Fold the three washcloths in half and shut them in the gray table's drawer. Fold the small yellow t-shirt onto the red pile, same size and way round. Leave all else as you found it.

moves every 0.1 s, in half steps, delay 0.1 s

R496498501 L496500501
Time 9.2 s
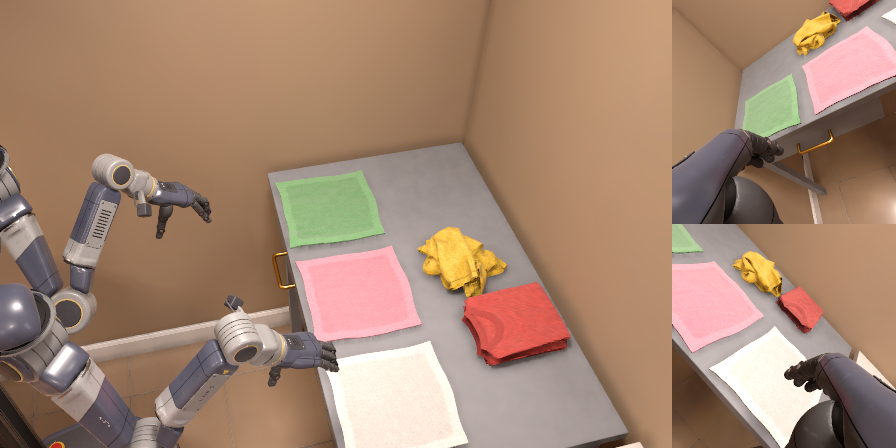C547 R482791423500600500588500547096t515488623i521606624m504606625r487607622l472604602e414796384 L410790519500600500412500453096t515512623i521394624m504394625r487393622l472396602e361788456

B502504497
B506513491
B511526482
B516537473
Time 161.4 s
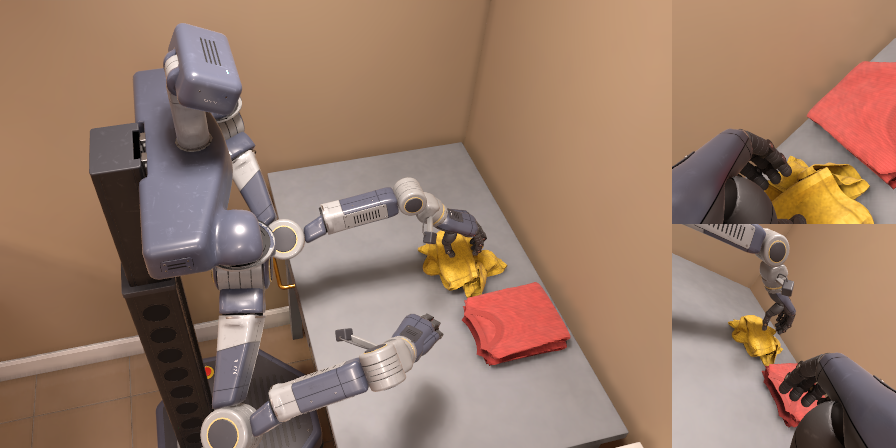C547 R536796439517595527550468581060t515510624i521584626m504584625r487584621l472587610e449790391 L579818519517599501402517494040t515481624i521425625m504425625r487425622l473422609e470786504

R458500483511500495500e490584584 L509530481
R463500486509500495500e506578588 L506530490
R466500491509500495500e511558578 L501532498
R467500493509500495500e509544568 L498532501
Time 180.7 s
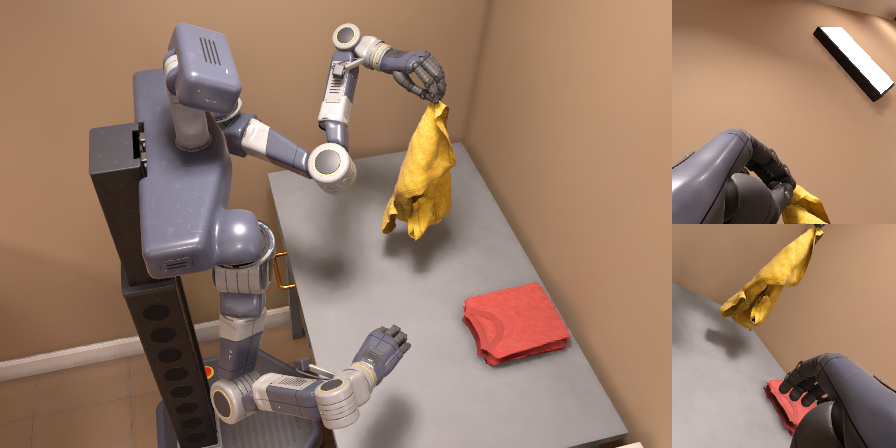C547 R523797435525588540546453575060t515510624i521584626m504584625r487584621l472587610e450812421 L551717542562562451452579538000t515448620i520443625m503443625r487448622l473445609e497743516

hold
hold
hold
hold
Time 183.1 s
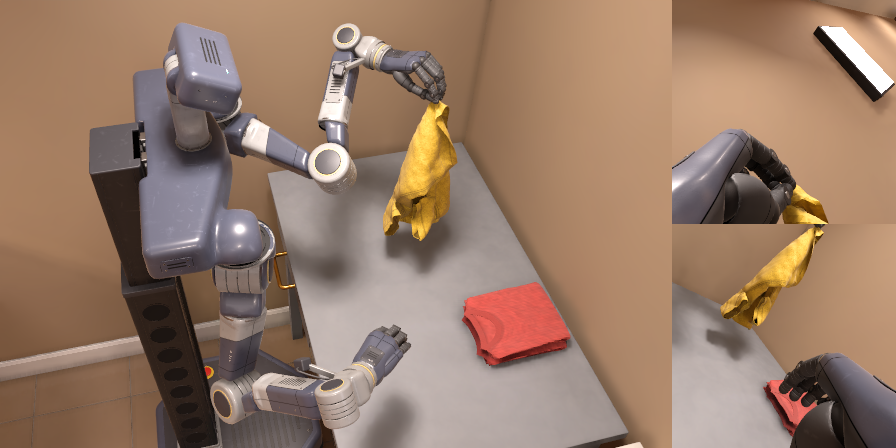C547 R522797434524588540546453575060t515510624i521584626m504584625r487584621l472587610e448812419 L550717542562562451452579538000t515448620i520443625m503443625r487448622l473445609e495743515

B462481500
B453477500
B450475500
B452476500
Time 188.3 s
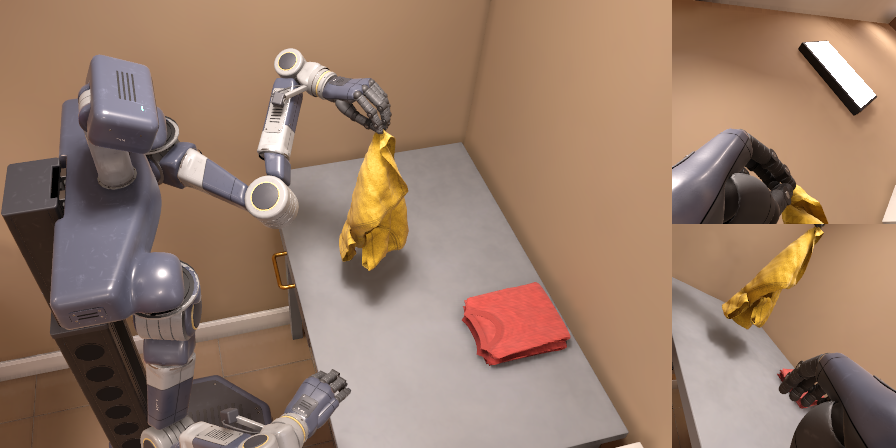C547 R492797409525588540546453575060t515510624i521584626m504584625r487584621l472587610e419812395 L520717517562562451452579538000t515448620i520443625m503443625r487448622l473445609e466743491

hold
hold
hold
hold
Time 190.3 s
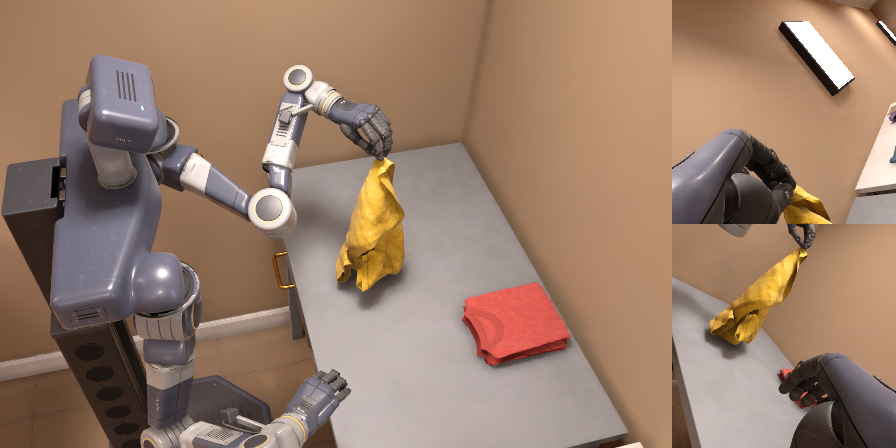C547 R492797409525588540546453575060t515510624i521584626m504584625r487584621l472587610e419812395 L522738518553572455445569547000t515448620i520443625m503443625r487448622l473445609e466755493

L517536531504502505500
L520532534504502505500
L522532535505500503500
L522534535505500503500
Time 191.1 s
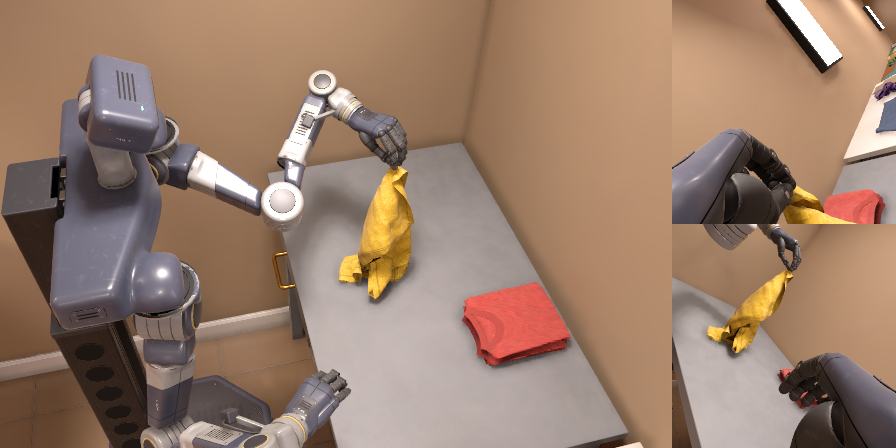C547 R492797409525588540546453575060t515510624i521584626m504584625r487584621l472587610e419812395 L533756533546579459441562552000t515448619i520443625m503443625r487448622l473445609e471761507

L525540539505500505500
L525540539505500505500
L526540541504498505500
L525540539504498505500
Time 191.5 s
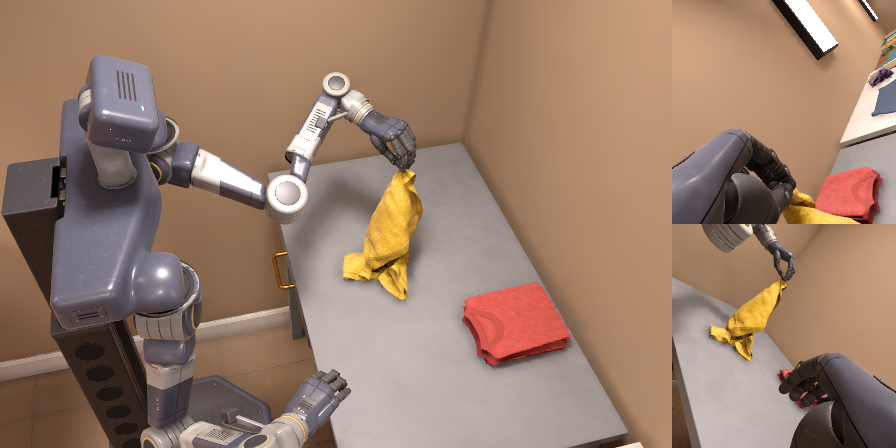C547 R492797409525588540546453575060t515510624i521584626m504584625r487584621l472587610e419812395 L538764541543582461439558554000t515448619i520443625m503443625r487448622l473445609e472763516

L525540539505500503500
L525540539505500503500
L525540539505500505500e503498541
L525542539505500505500e501496541
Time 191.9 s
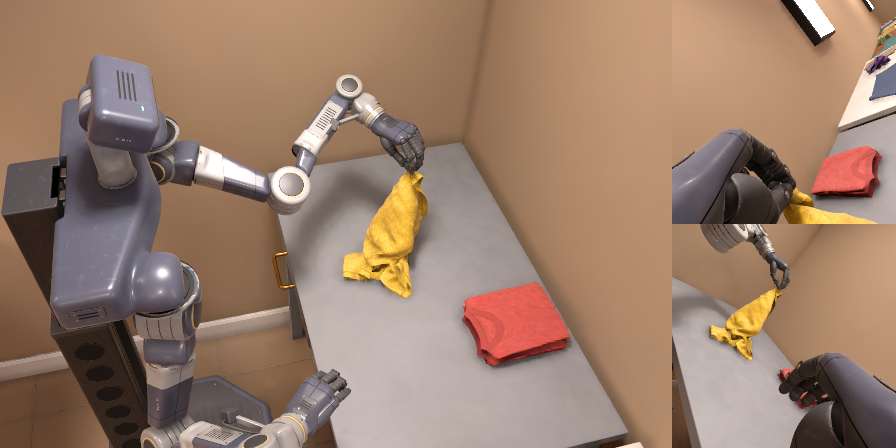C547 R492797409525588540546453575060t515510624i521584626m504584625r487584621l472587610e419812395 L545774549540584464437554556000t515448619i520443625m503443625r487448622l473445609e472764525

L525540539505498505500
L525540539505498505500
L525540539505500503500
L525540539505500503500
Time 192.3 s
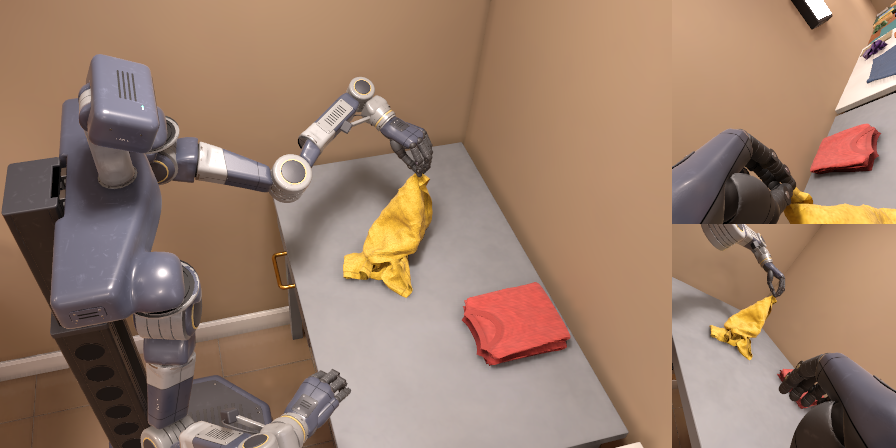C547 R492797409525588540546453575060t515510624i521584626m504584625r487584621l472587610e419812395 L551783558536587468435549558000t515448619i520443625m503443625r487448622l473445609e472764535

L525540539504500505500
L525538537504498505500
L522534533505498503500
L520528528505500503500
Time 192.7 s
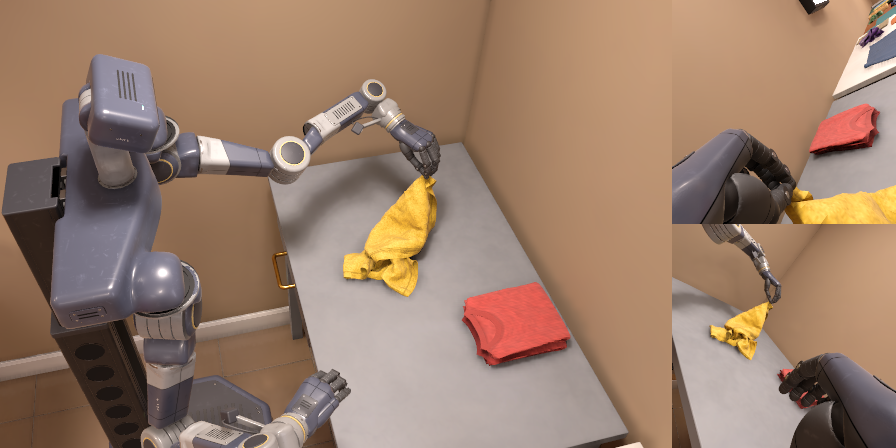C547 R492797409525588540546453575060t515510624i521584626m504584625r487584621l472587610e419812395 L557792566533590470433544559000t515448619i520443625m503443625r487448622l473445609e470760549

L515524523
L506514513
hold
hold
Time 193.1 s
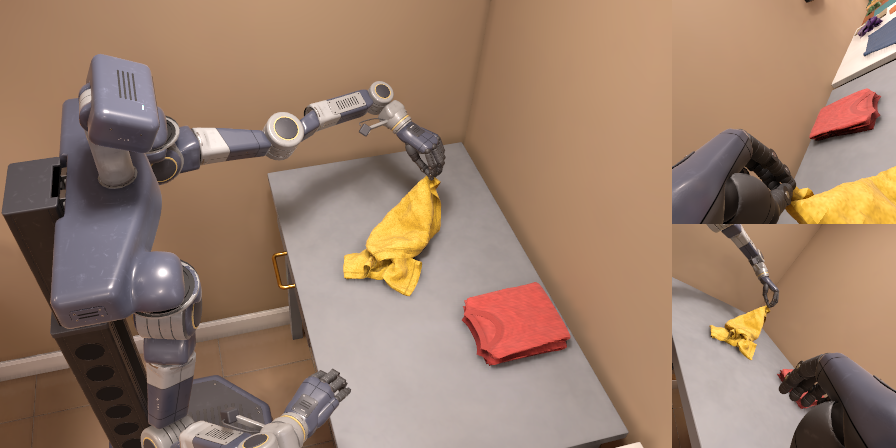C547 R492797409525588540546453575060t515510624i521584626m504584625r487584621l472587610e419812395 L560797571532590471432543560000t515448619i520443625m503443625r487448622l473445609e466756560

hold
hold
hold
hold
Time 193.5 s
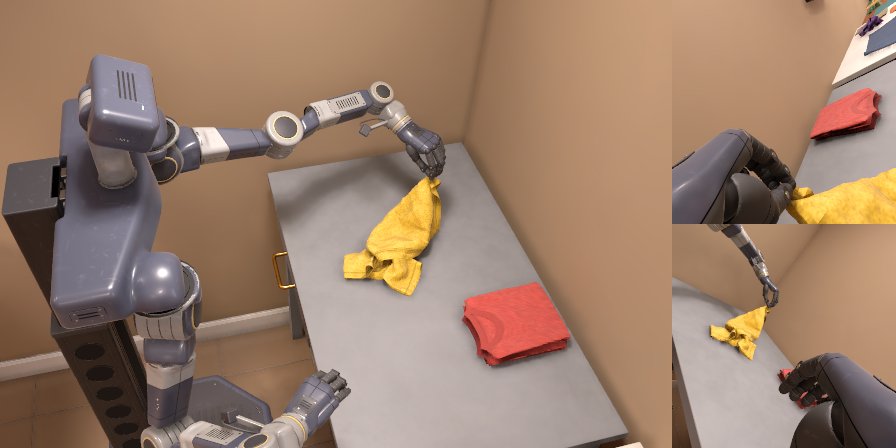C547 R492797409525588540546453575060t515510624i521584626m504584625r487584621l472587610e419812395 L560797570532590472432543560000t515448619i520443625m503443625r487448622l473445609e466756560

L495496497
L495496495
hold
hold
hold
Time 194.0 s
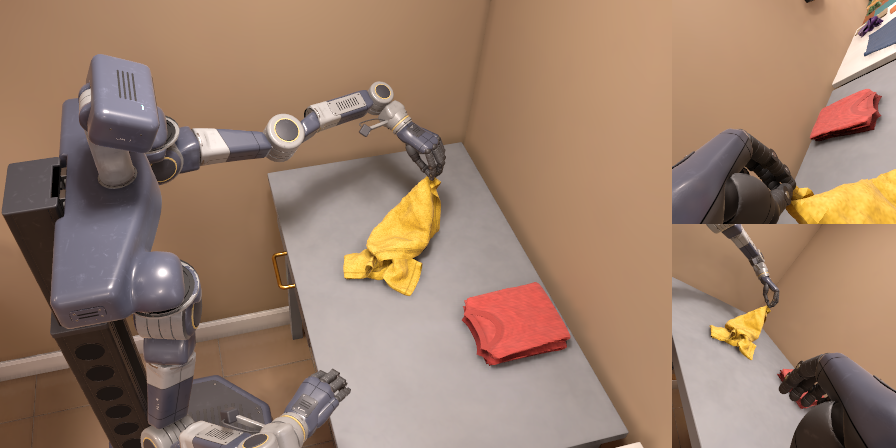C547 R492797409525588540546453575060t515510624i521584626m504584625r487584621l472587610e419812395 L560797570532590472432543560000t515448619i520443625m503443625r487448622l473445609e467757558

hold
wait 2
L495520505499490498500
L493544510499480496500
L493554510497478497500
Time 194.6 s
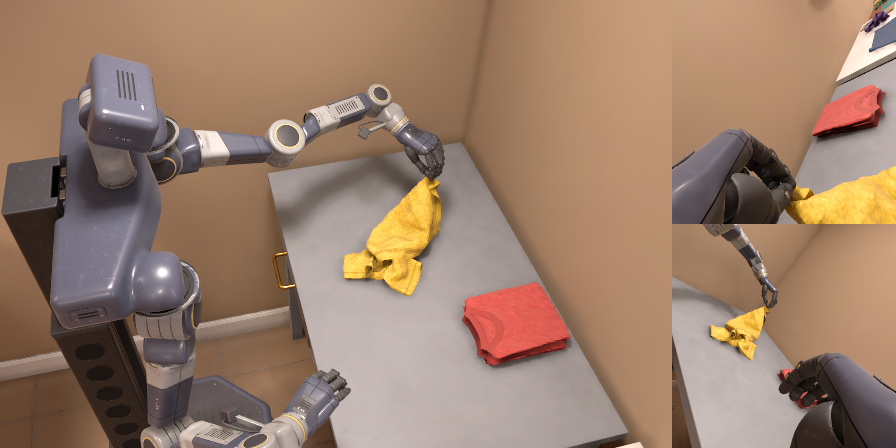C547 R492797409525588540546453575060t515510624i521584626m504584625r487584621l472587610e419812395 L559801571535590474429544555000t515448619i520443625m503443625r487448622l473445609e468763552

L493552512497478497500
L492552515499476496500
L490554515499476496500
L491556513499478498500
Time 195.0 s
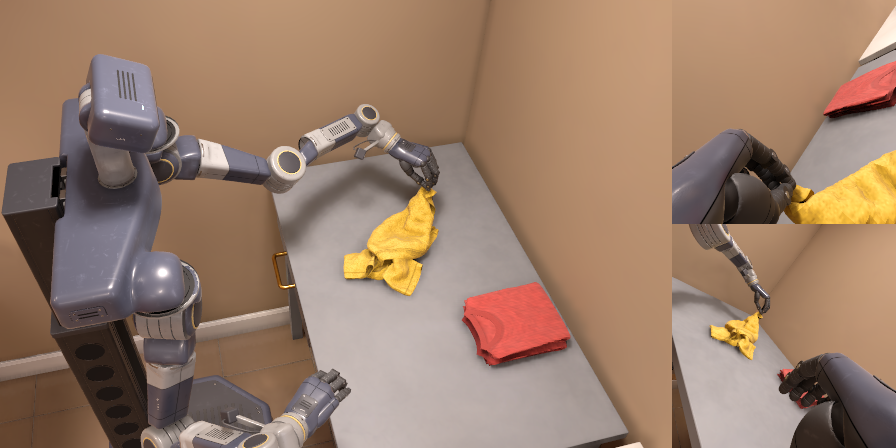C547 R492797409525588540546453575060t515510624i521584626m504584625r487584621l472587610e419812395 L558813575542588479421547540000t515448619i520443625m503443625r487448622l473445609e467773544

L493558512500478500500e494528477
L494560514500476500500m501507497e494526479
L494556514500478500500
L494534510
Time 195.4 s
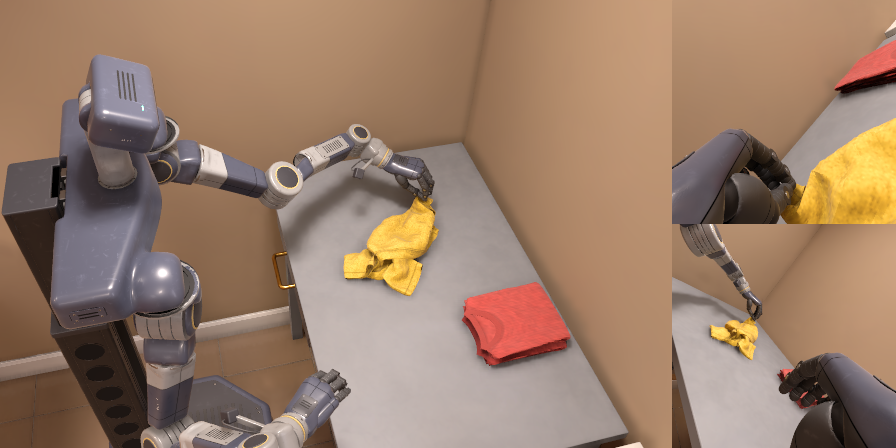C547 R492797409525588540546453575060t515510624i521584626m504584625r487584621l472587610e419812395 L558826578545588486416547526000t515448619i520443625m504443625r487448622l473445609e465779539

L497510503500496500500
hold
L498498499
hold
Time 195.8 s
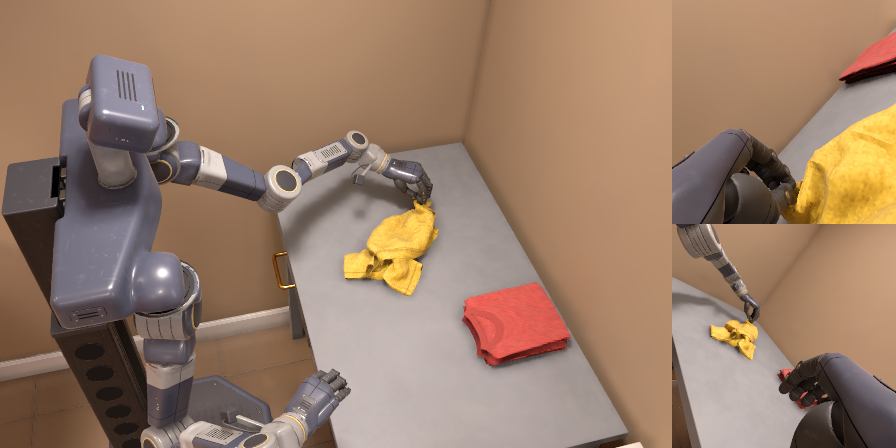C547 R492797409525588540546453575060t515510624i521584626m504584625r487584621l472587610e419812395 L557828578545588487415547525000t515448619i520443625m504443625r487448622l473445609e464780539

hold
hold
L500498500
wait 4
Lt503487493i500515494r500499500
Lt501498499i500509497m501503499r500497500l499498500
Lt500515504i501498500m500496500r500493499l500494500
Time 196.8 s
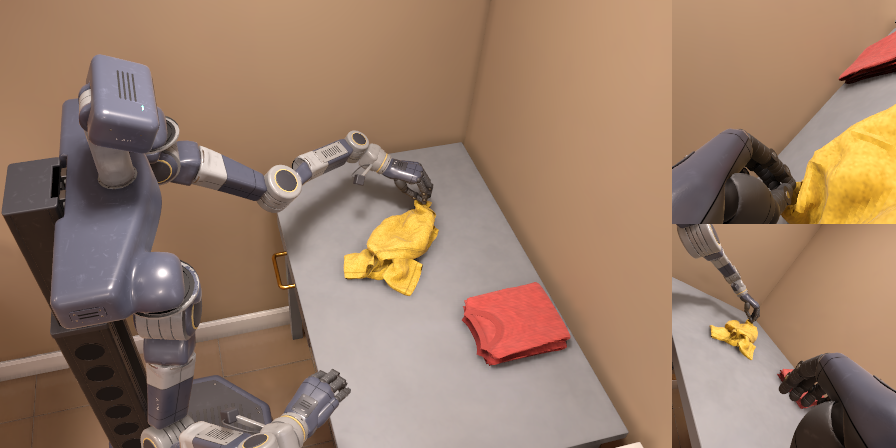C547 R492797409525588540546453575060t515510624i521584626m504584625r487584621l472587610e419812395 L558828578545588487415547525000t516449620i521443625m504443625r487447622l473445609e464780539

Lt499520505i500495500m500495501r501493499
Lt499522505m500494501r500492500l500494500
Lt500511502l500494500
Lm500499500
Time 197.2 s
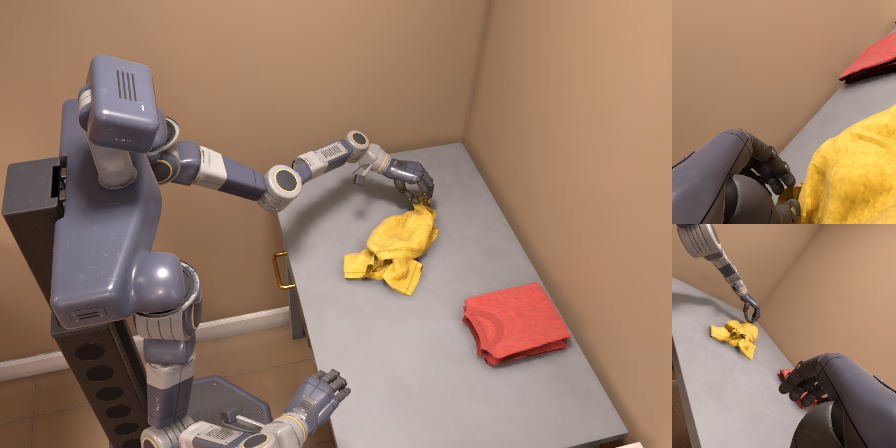C547 R492797409525588540546453575060t515510624i521584626m504584625r487584621l472587610e419812395 L558828578545588487415547525017t515470625i521438625m504437626r488438622l473438609e464780539

Lt500499500
Lt500503500i500496500m500496500r500496500l500496500
Lm500496500r500496500
hold
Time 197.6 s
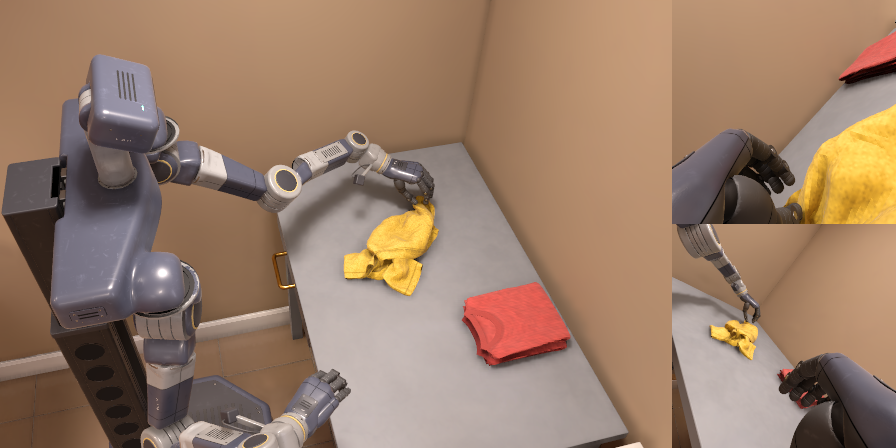C547 R492797409525588540546453575060t515510624i521584626m504584625r487584621l472587610e419812395 L558828578545588487415547525021t515471625i521435625m504435626r487435622l473433609e464780539

hold
Lt500505500i500496500m500496500r500495500l500495500
Lt500504500i500496500
hold
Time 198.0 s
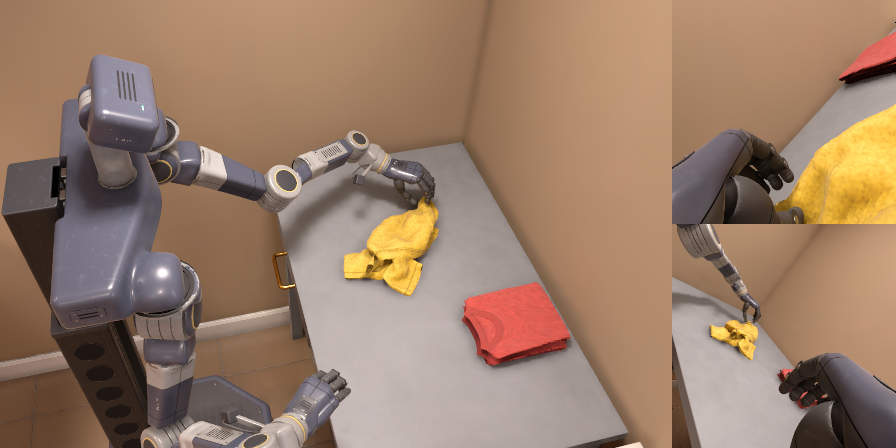C547 R492797409525588540546453575060t515510624i521584626m504584625r487584621l472587610e419812395 L558828578545588487415547525029t515475625i521431625m504431626r487430622l473428609e464780539

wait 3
Lt500504500i500496500m500496500r500496500l499496500
hold
Lt500504500
Ll500499500
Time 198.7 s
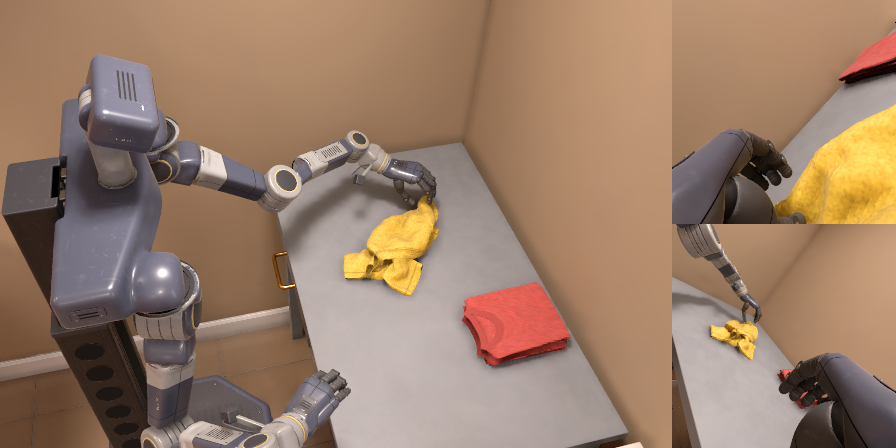C547 R492797409525588540546453575060t515510624i521584626m504584625r487584621l472587610e419812395 L558828578545588487415547525039t515480625i521426625m504426626r487425622l472423609e464780539

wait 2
L492486500
L482462501
L475446501
L475442501
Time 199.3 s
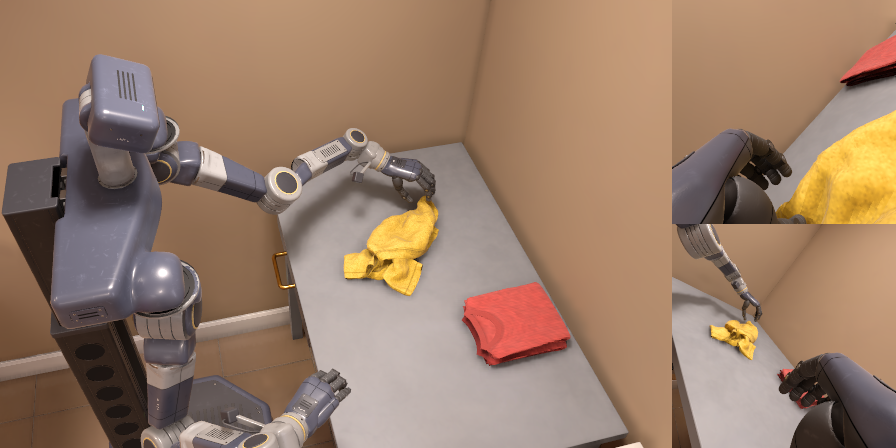C547 R492797409525588540546453575060t515510624i521584626m504584625r487584621l472587610e419812395 L555823578545588487415547525040t515481625i521426625m504426626r487425622l472423609e465780535

L475442501
L474442503e508488483
L480456503e507486490
L490478501
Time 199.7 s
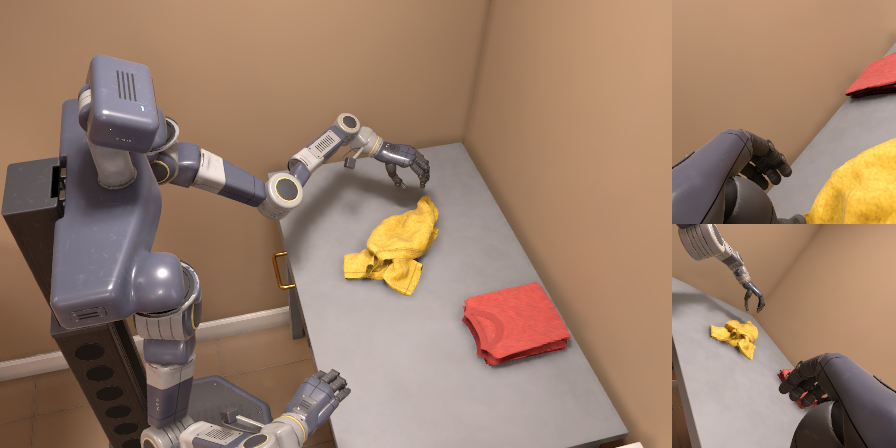C547 R492797409525588540546453575060t515510624i521584626m504584625r487584621l472587610e419812395 L550810579545588487415547525040t515481625i521426625m504426626r487425622l472423609e466778531

hold
L498500501
hold
hold
R511502530495500504500t500501500i500501500r500499500l500499500e516508514 L478496489501500504500
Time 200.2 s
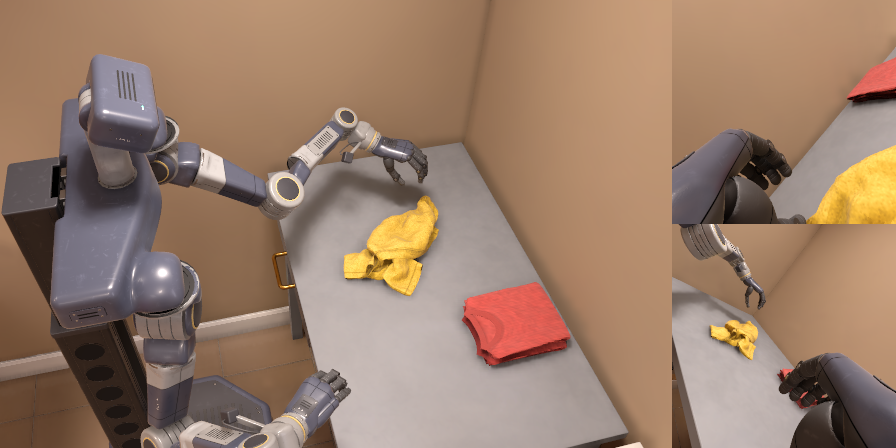C547 R492797409525588540546453575060t515510624i521584626m504584625r487584621l472587610e419812395 L550809579545588487415547525040t515481625i521426625m504426626r487425622l472423609e466778531

R524506562491502505500i500498500m500498500r500498500l500498500e531514529 L459496478503498510500
R527506574490504507500t500506500m500499500e525510524 L452498476503498512500
R526506572490504507500t500502500m500497500r500498500l500498500 L452496476504498513500
R526506572489502505500t500506500i500498500m500498500 L451496474504498513500
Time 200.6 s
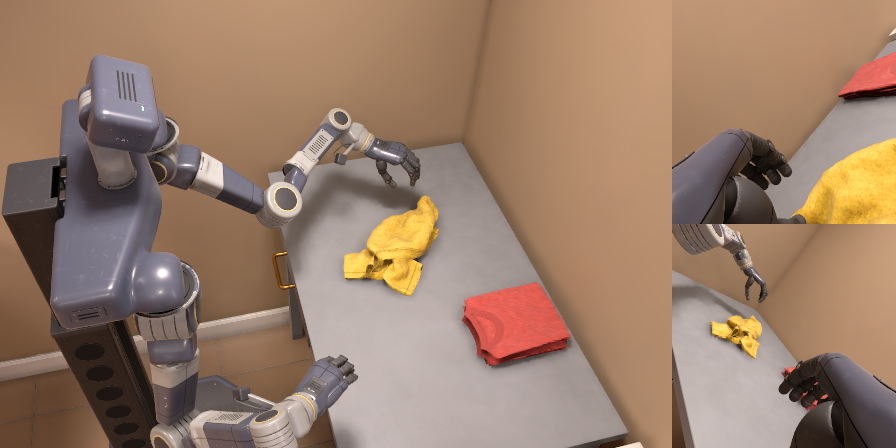C547 R497798421521592534549460577056t515513624i521583626m504583625r488583621l472585610e425814399 L542809575539591489412541525040t515481625i521426625m504426626r487425622l472423609e464782523

R526506572489502505500t501511499i500495500m500496500r500498500l500498500 L451496474501498512500
R526506572490502507500t500502500i500499500m500499500 L452496476501498512500
R528508571491502507500t500506500i500496500m500497500r500498500l500498500 L454496476504498513500
R528508571491502505500t500494501i501500500m500499500 L454496476504498513500e490508472
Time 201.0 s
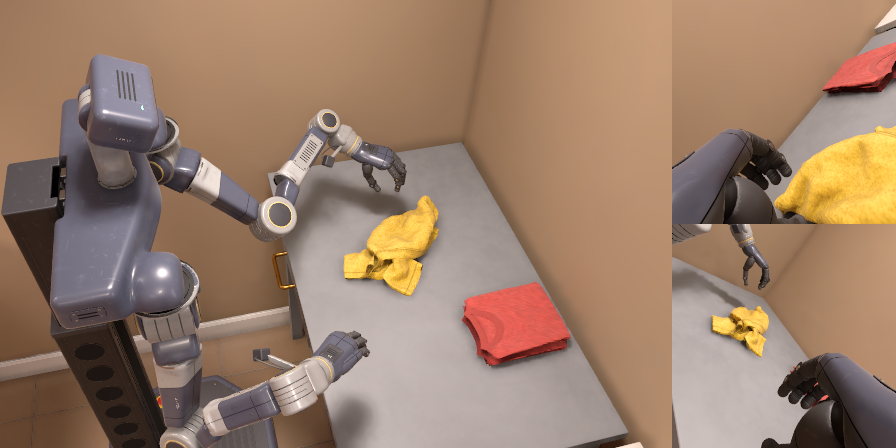C547 R503800437516595526552470580046t515519624i521580626m504580625r488581621l472583610e431813397 L531808569530595492408531524040t515481625i521426625m504426626r487425622l472423609e461786516

R526508572489504505500t500497500i500499500m500498500r500498500l500498500 L452496476502498514500e491506474
R526506572489504505500t500496500 L452498476502498514500e487510477
R529506573490502507500t500499500i500498500m500498500r500498500l500498500 L452498476501498512500e485512477
R529508573490502507500m500499500 L454496476503498512500
